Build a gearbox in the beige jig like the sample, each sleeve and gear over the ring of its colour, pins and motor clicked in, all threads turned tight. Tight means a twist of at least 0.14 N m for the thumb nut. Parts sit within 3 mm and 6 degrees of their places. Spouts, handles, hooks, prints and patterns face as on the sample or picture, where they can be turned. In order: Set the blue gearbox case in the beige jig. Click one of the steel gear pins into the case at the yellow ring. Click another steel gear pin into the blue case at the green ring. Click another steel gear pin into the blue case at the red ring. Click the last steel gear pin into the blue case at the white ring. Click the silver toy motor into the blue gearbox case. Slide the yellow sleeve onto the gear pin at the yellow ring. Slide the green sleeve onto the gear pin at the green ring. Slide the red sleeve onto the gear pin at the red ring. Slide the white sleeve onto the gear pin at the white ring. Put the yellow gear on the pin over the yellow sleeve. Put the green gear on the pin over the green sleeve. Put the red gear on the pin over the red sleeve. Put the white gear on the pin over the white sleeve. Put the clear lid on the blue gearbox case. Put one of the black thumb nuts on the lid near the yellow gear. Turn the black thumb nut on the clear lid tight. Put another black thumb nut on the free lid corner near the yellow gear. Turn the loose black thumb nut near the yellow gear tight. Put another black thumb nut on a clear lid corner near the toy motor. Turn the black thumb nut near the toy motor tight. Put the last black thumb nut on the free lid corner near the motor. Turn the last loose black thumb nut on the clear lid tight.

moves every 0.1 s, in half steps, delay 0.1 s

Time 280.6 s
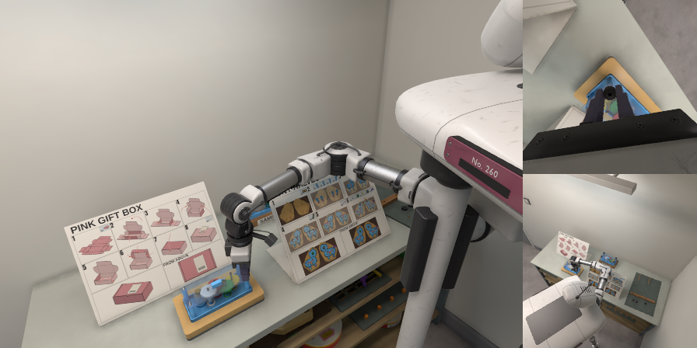C527 R475660402500600499476499403021e551597452

R500500500497616499500
R500500500498616501500
R500502500498614501500
R500502500496614502500
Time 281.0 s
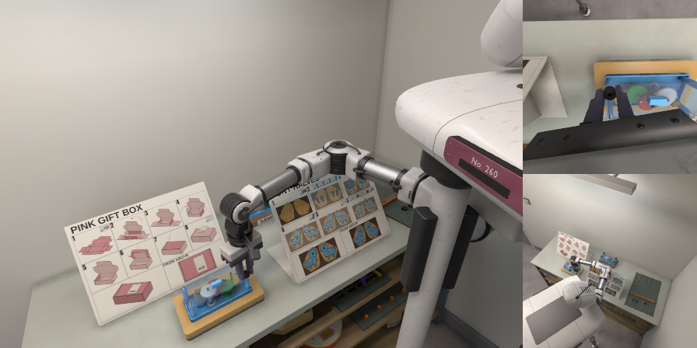C527 R475660402500600499413500451021e551595452

R500500500496616502500e503504503
R500500500498616501500
R500500500498614501500
R500500500498614501500
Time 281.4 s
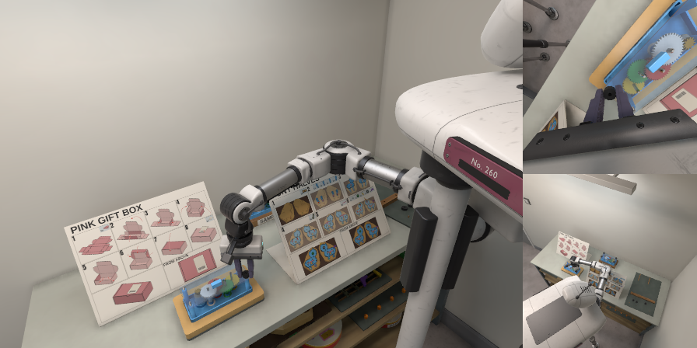C527 R475660402500600499405500531021e551595452

R500500500498616501500
R500500500497616499500
R500502500497614499500
R500502500497614499500
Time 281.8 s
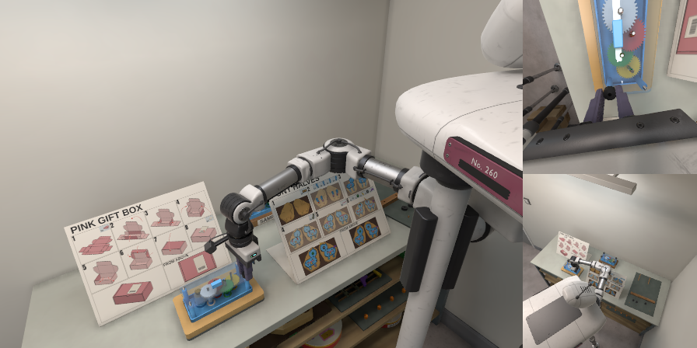C527 R475660402500600499458501591022e551594452

R500502500498616501500
R500502500497616499500
R500502500497614499500
R500502500497614499500
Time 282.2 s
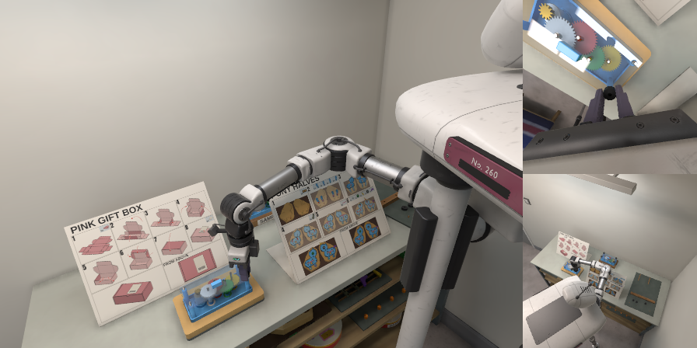C527 R475660402500600499538501592021e551592452

R500502500498616501500
R502502499498616501500
R500502500497614499500
R500502500496614500500
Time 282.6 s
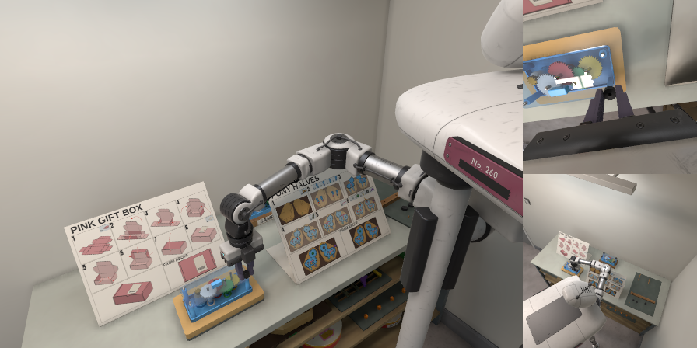C527 R475660402500600499594501535021e551589451

R500502500498616501500
R500502500498616501500
R500502500498608501500
R500502500498568501500
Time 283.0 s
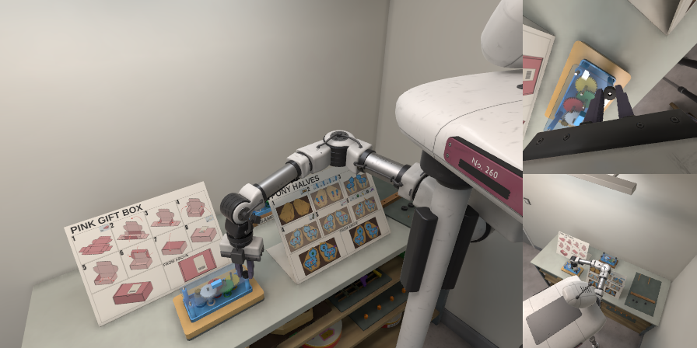C527 R475660402499600499589500455021e551587451

R500502500500526500500
hold
hold
R500502500500500500510
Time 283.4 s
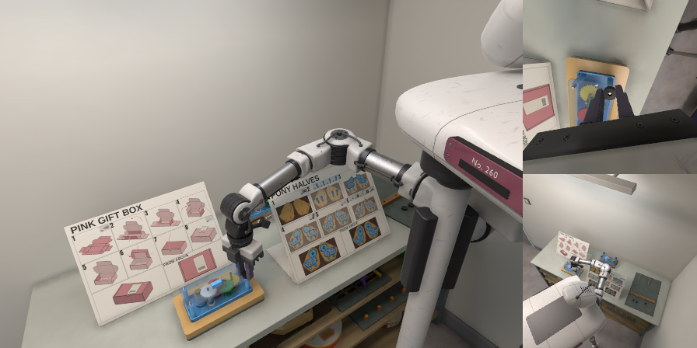C527 R475660402499600499578500437021e551586451

R500502500500500500508
hold
hold
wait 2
R500498500500492500500
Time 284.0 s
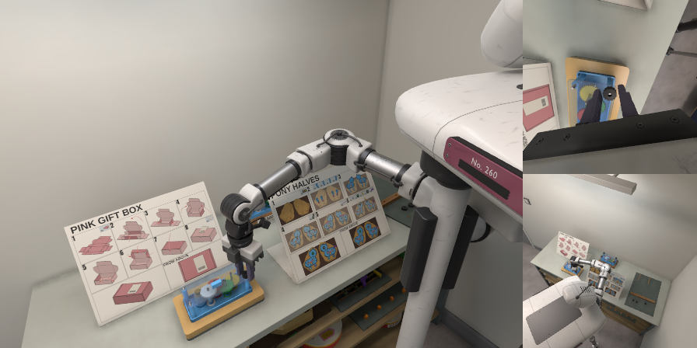C527 R475661402499600499578500437029e551587451

R500498500500456500500
R500500500500416500500
R500500500502396499500e502522506
R500500500503392501500
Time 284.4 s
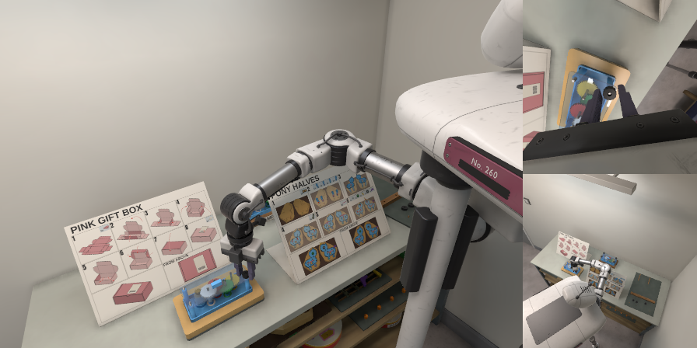C527 R475661402500600498596500472029e551589451

R500500500501390502500
R500500500501390502500
R500500500503390501500
R500500500503390501500
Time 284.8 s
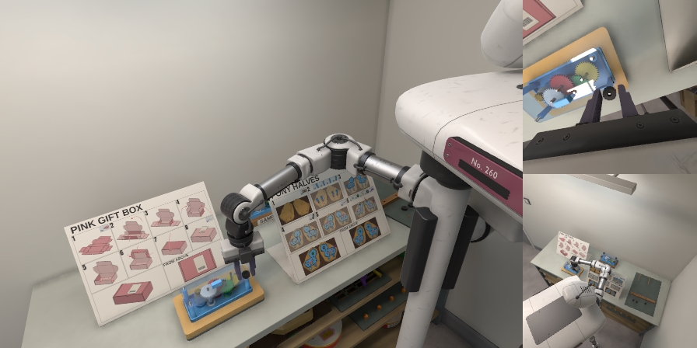C527 R475661402499600498588501548029e551591452

R499500498502390499500
R500500500502390499500
R500500500500390500500
R500500500501392502500
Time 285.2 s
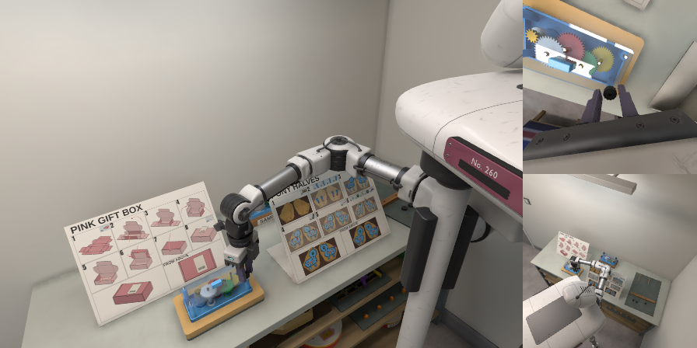C527 R475661402500600499527501596029e551593452

R500500500501392502500
R500500500503390501500
R500500500502390499500
R499500498502398499500
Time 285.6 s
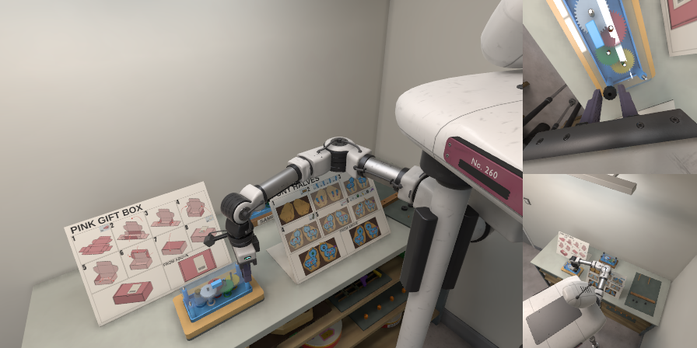C527 R475661402499600499452501587029e551594452

R500500500500434500500
hold
R500500500500496500500
hold
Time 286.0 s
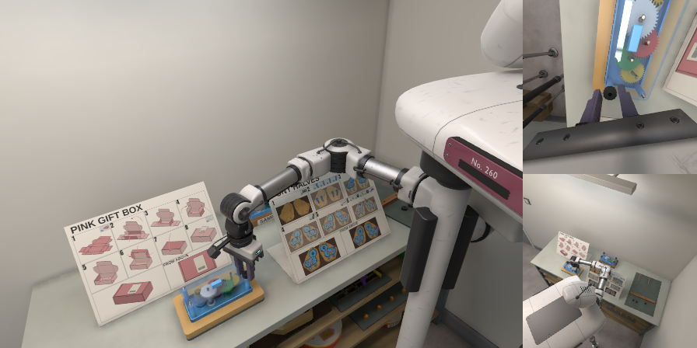C527 R475661402500600498422501562029e551594452

R500500500500500500471
hold
hold
hold
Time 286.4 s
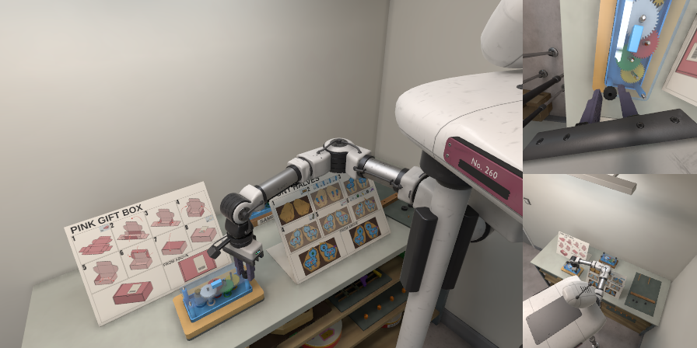C527 R475661402500600498422501562022e551594452

hold
hold
R500500500500508500500
R500500500500546500500
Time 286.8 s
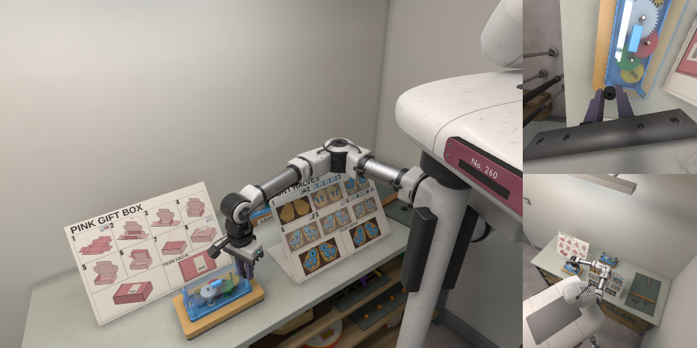C527 R475661402500600498423501564021e551594452

R500500500500588500500e500502500
R500500500498610501500
R500500500497616499500
R500502500497616499500
